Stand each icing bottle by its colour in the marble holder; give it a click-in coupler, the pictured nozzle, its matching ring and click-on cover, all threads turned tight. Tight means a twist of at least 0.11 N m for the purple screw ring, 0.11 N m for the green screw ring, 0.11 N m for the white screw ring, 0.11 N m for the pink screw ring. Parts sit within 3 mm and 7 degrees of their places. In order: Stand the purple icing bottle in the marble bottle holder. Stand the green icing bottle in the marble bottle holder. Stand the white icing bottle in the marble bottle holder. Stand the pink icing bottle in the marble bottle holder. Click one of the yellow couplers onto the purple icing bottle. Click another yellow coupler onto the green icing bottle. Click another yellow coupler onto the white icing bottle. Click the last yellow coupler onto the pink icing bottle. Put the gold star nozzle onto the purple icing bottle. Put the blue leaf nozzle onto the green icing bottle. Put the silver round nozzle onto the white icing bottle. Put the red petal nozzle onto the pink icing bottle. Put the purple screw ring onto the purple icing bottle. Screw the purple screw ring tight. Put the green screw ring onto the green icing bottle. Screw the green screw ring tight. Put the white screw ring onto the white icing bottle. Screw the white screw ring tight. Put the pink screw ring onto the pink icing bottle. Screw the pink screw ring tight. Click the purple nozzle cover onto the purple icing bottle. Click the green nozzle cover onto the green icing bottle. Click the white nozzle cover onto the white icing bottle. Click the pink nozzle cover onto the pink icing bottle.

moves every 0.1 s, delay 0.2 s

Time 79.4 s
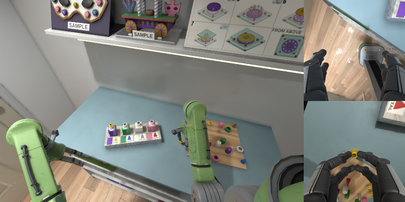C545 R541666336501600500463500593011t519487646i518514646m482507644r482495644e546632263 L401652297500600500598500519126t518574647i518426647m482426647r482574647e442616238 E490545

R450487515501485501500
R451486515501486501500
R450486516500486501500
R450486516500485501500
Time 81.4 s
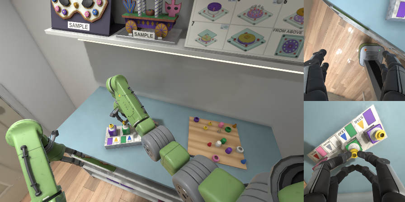C545 R460653360500600500408500540011t519487646i518514646m482507644r482495644e505608300 L401652297500600500598500519126t518574647i518426647m482426647r482574647e442616237 E490545

hold
R503499499
hold
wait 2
R502502499500500502500
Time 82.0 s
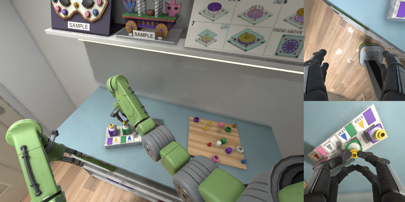C545 R460653360500600500408500540011t519487646i518514646m482507644r482495644e506608300 L401652297500600500598500519126t518574647i518426647m482426647r482574647e442616237 E490545

R503504499500500504500
R503506499
R502506499
R501507499
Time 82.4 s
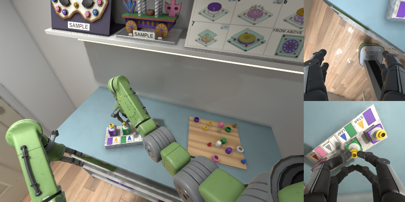C545 R461654360498600500408498540011t519487646i518514646m482507644r482495644e507610300 L401652297500600500598500519126t518574647i518426647m482426647r482574647e442616237 E490545

R501507499
R501508498
R502509498
R503512498
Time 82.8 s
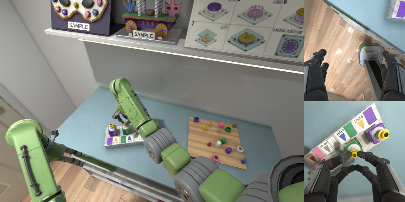C545 R461658360497600500408497540011t519487646i518514646m482507644r482495644e507611299 L401652297500600500598500519126t518574647i518426647m482426647r482574647e442616237 E490545

R503516498
R503518498
R503519498
hold
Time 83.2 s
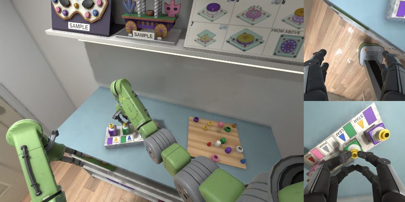C545 R460658361496600500408496540011t519488645i518515646m482507644r482495644e507612301 L401652298500600500598500519126t518574647i518426647m482426647r482574647e442616239 E490545

R503518498
R502513498
R502507499
R502502499
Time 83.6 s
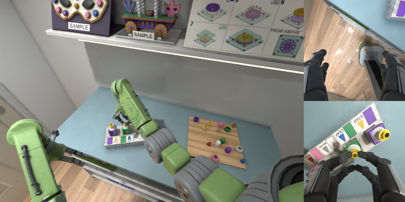C545 R460659362495600500408495540011t519488645i518515645m482507644r482495644e507612301 L401652298500600500598500519126t518574647i518426647m482426647r482574647e442617239 E490545

R502497499
R502494499
R501492498
R501492498t500509496i500487495
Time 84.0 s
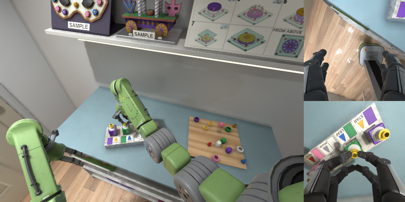C545 R461658361497600499408497540011t519488645i518515646m482507644r482495644e507611300 L401652297500600500598500519126t518574647i518426647m482426647r482574647e442616238 E490545

hold
hold
hold
R501503500
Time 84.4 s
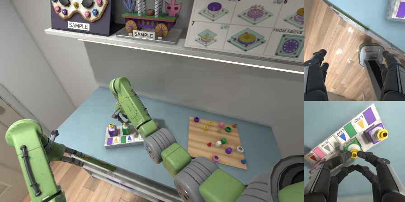C545 R461656360497600500408497540011t519488646i518514646m482507644r482495644e507611299 L401651297500600500598500519126t518574647i518426647m482426647r482574647e442616237 E490545

R502506499
R502504499
hold
hold
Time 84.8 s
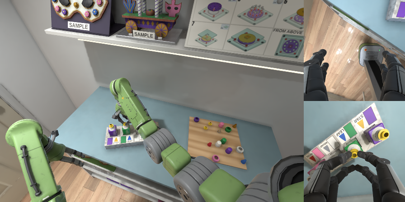C545 R461658360497600500408497540011t519488646i518514646m482507644r482495644e507612299 L401652297500600500598500519126t518574647i518426647m482426647r482574647e442616237 E490545

hold
Rt500506498i500490496m500495498r500505498
Rt500502499i500496499m500498499r500502499
Rt500499500i500501500m500501500r500499500
Rt500499500i500502500r500499500
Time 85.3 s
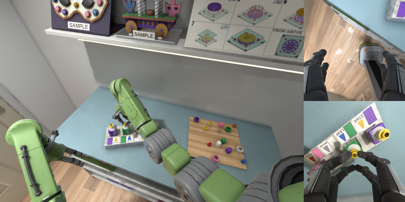C545 R461658360497600500408497540011t519487646i518515646m482508644r482495644e507612299 L401652297500600500598500519126t518574647i518426647m482426647r482574647e442616237 E490545

Rt500498500i500502500m500502500r500498500
Rt500498500i500502500m500503500r500498500
Rt500494500i500505500m500508501r500492501
Rt500491500i500505500m500510501r500488502
Rt500493501m500509502r500488502
Rt500497500m500506501r500491501
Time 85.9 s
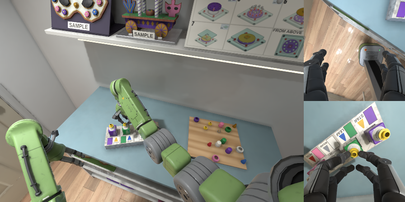C545 R461658360497600500408497540018t519484646i518518646m482512645r482492644e507612299 L401652297500600500598500519126t518574647i518426647m482426647r482574647e442616237 E490545

R501497498t500500501m500504501r500495501
R502489498t500501500
R504480499500500499500
R513476500500499499500r500499500
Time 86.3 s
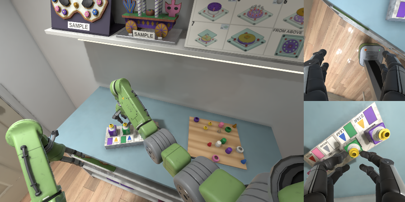C545 R461658360497600500408497540028t519477646i518522646m482520646r482480646e507611299 L401652297500600500598500519126t518574647i518426647m482426647r482574647e442616237 E490545

R524477501500497498500
R538487502500495498500
R549497504500493499500
R554503504499492499500
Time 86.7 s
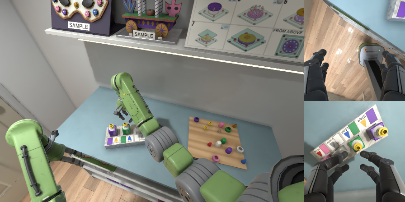C545 R466649361498600500408498538027t519478646i518522646m482522646r482478646e509609300 L402652297500600500598500519126t518574647i518426647m482426647r482574647e443616237 E490545

R555504504499492499500
R555505504500491499500
R555505504500491500500
R554505504500492500500
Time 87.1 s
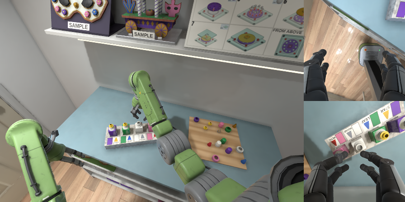C545 R484649363499600500404499529027t519478646i518522646m482522646r482478646e520611298 L401652297500600500598500519126t518574647i518426647m482426647r482574647e442616237 E490545

R554507504500492499500
R553510504500491499500
R552513504499491499500
R552515504500492499500
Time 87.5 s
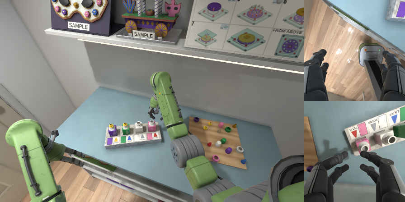C545 R510651366499600500401499515027t519478646i518522646m482522646r482478646e532614295 L401652297500600500598500519126t518574647i518426647m482426647r482574647e442616237 E490545

R551516504500492500500
R551516504500491500500
R552515504500491499500
R552515503500492499500
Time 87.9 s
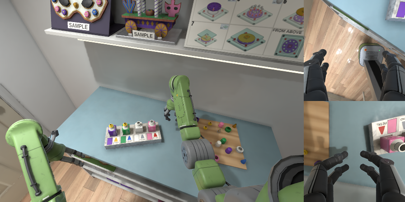C545 R530657368499600500400499504027t519478646i518522646m482522646r482478646e541617295 L401652297500600500598500519126t518574647i518426647m482426647r482574647e442616237 E490545

R552514503501492499500
R551514504501492500500
R551515504500492500500
R550514504500493499500
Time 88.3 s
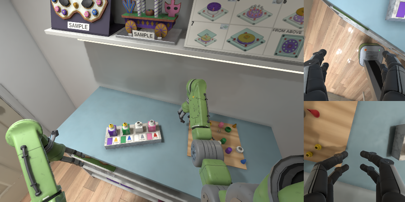C545 R555665371499600499401499489027t519478646i518522646m482522646r482478646e550619296 L401652297500600500598500519126t518574647i518426647m482426647r482574647e442616237 E490545

R547514503501493499500
R540513503501494499500
R532512502501496499500
R522510501501497500500
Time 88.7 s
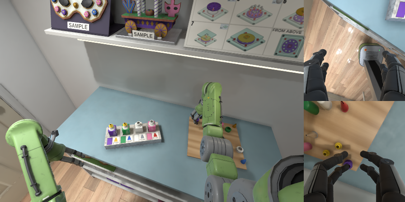C545 R576671373499600499403499478027t519478646i518522646m482522646r482478646e559618299 L401652297500600500598500519126t518574647i518426647m482426647r482574647e442616237 E490545

R513509500
R506506499500499499500
hold
hold
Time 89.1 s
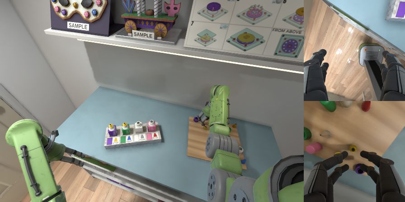C545 R586677374499600500404499473027t519478646i518522646m482522646r482478646e564618301 L401651297500600500598500519126t518574647i518426647m482426647r482574647e441616237 E490545

hold
hold
Re499488499
R498498499
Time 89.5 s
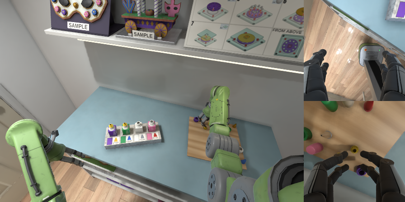C545 R587677374500600499404500473027t519478646i518522646m482522646r482478646e564618301 L401652297500600500598500519126t518574647i518426647m482426647r482574647e442616237 E490545

Re498491499
hold
hold
R499499499
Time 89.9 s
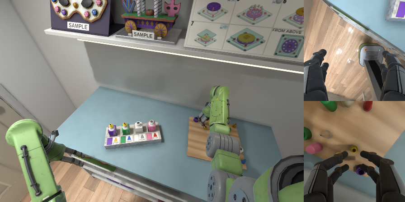C545 R587677374500600499404500473027t519478646i518522646m482522646r482478646e564616301 L401652297500600500598500519126t518574647i518426647m482426647r482574647e442616237 E490545

R499500499
R500507499501500500500
R500515498
R500518498
R500515499
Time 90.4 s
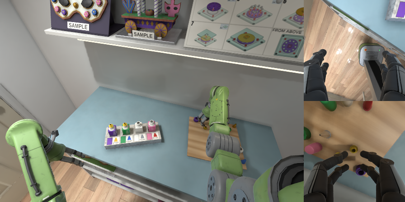C545 R586678374500600500404500473027t519478646i518522646m482522646r482478646e564616300 L401652297500600500598500519126t518574647i518426647m482426647r482574647e442616237 E490545

R499509499
hold
hold
hold
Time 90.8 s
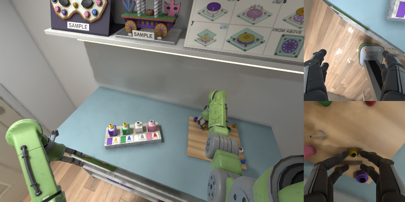C545 R586685374500600500404500473027t519478646i518522646m482522646r482478646e564618300 L401652297500600500598500519126t518574647i518426647m482426647r482574647e442616237 E490545

Rt500504500i500495500m500495500r500504500
hold
R500499499t500504500r500504500
Rt500504500i500495500m500495500r500504500
Rt500504500i500495500m500495500r500504500
